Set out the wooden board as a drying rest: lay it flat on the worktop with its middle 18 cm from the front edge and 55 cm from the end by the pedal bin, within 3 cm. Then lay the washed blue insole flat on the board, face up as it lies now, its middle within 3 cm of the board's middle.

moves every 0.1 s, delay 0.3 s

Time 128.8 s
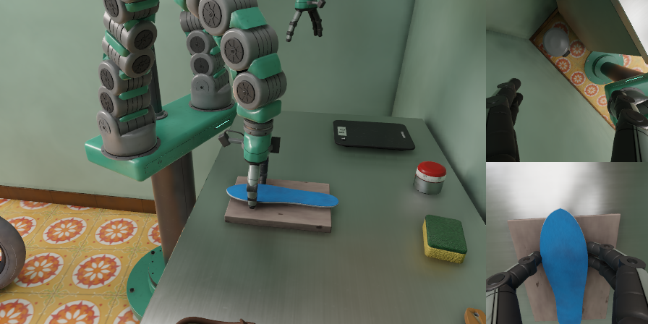C530 R504618426497600501518500598064t500456645i512535647m488537647e467511459 L555575616500600500418500442126t500575645i512426647m488426647e500496644

R500492500t500499500i500502499m500502499
R500484500t500498500i500502500m500502500
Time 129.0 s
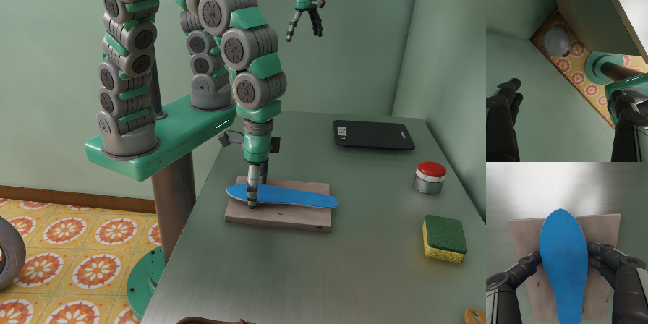C530 R504618425497600501518500598067t500454645i512536647m488538647e467511459 L555575616500600500418500442126t500575645i512426647m488426647e500496644

R495471501t500492500i500513500m500511500
R488461502t500485500i500521499m500515500
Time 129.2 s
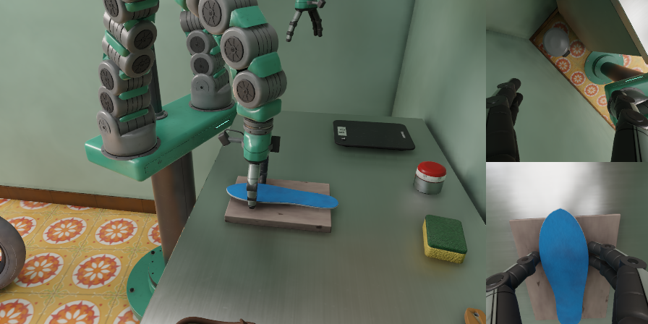C530 R504617425497600501518500598069t500453645i512537647m488539647e467511459 L555575616500600500418500442126t500575645i512426647m488426647e500496644

R476459505t500484500i500522499m500518500e475476515
R466460506t500484500i500518499m500518499e468475517
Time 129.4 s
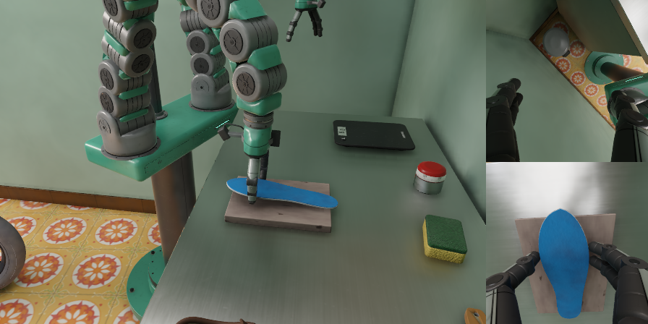C530 R503611425498600500518500598074t500450645i512541647m488542647e464507461 L555575616500600500418500442126t500575645i512426647m488426647e500496644

R461464507t500485500i500516500m500515500
R463471507i500511500m500513500
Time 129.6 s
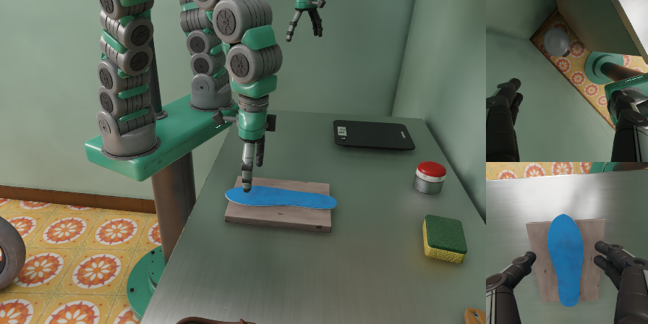C530 R500604426498600500518500598093t500442646i512552647m488551647e462505462 L555575616500600500418500442126t500575645i512426647m488426647e500496644

R472479504t500496500m500508500
R482487503t500501500
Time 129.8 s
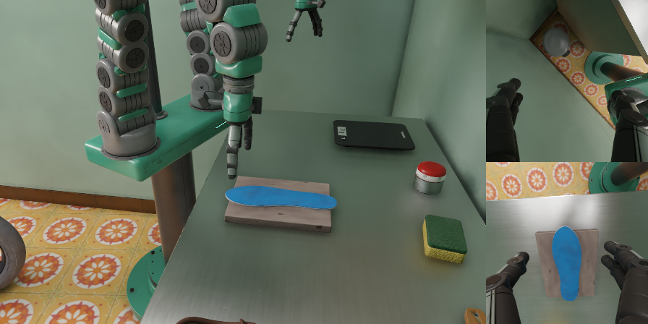C530 R490594428498600500518500598119t500430646i512566647m488564647e450497468 L555575616500600500418500442126t500575645i512426647m488426647e500496644

R492494502
hold
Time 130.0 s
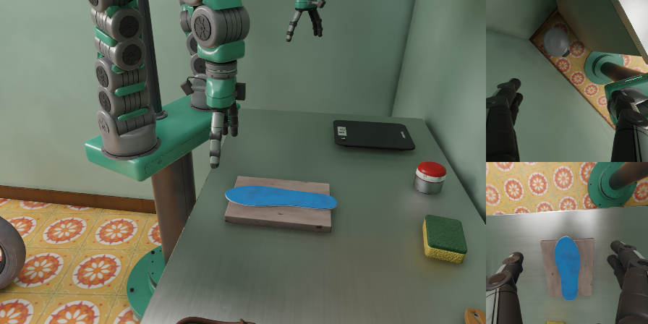C530 R485589429498600500518501598127t500425646i512571646m488570647e447495469 L555575616500600500418500442126t500575645i512426647m488426647e500496644

hold
hold
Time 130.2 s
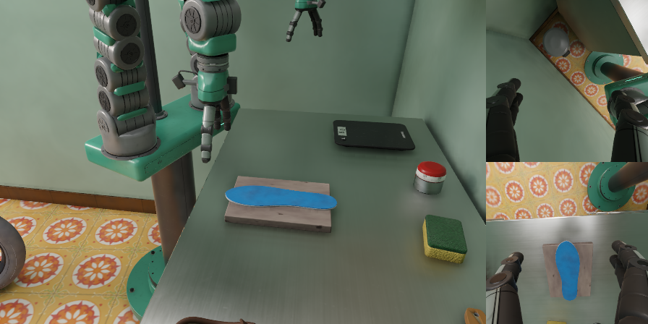C530 R482587429498600500518500598127t500427646i512572646m488572647e442493471 L555575616500600500418500442126t500575645i512426647m488426647e500496644

hold
hold
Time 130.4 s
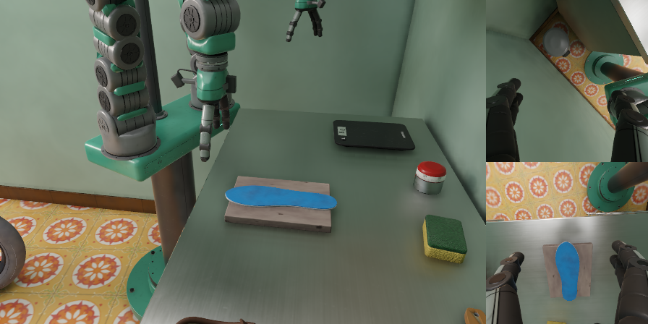C530 R482587429498600500518500598127t500427646i512572646m488572647e442493471 L555575616500600500418500442126t500575645i512426647m488426647e500496644

hold
hold
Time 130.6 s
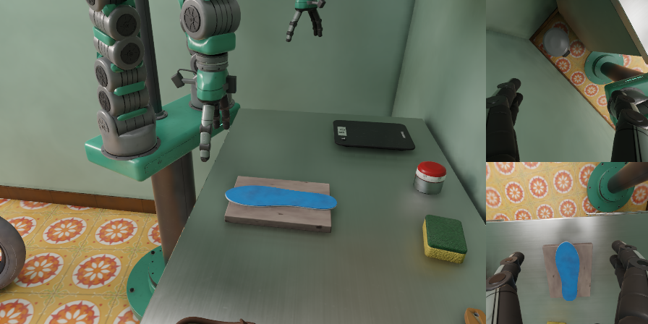C530 R482587429497600500518500598127t500427646i512572646m488572647e443493471 L555575616500600500418500442126t500575645i512426647m488426647e500496644

hold
hold
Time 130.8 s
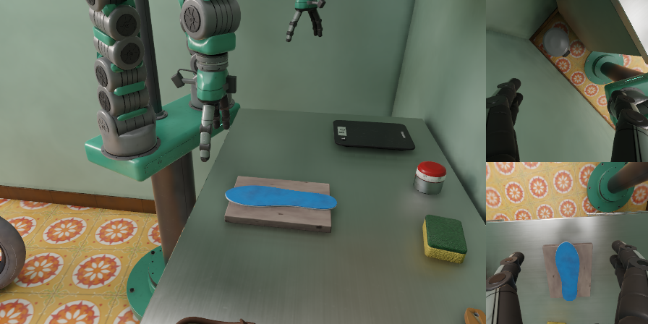C530 R482587429497600500518500598127t500427646i512572646m488572647e443493471 L555575616500600500418500442126t500575645i512426647m488426647e500496644

hold
hold
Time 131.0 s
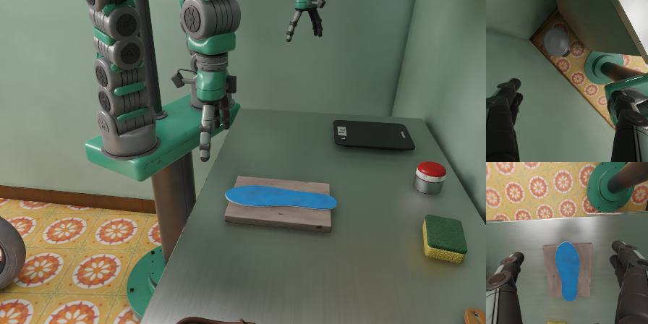C530 R482587429497600500518500598127t500427646i512572646m488572647e443493471 L555575616500600500418500442126t500575645i512426647m488426647e500496644

done
